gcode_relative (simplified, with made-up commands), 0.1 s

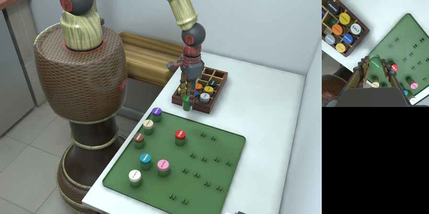R 524 -61 888, 0 -1 -100, 66 -75 1, 39. Camera 763 -1010 1702, -26 70 -66, 94 35 0

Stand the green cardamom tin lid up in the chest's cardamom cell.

G91 G1 X-0.7 Y23.2 Z0.0 A0.0 B0.0 C0.0 S35.7
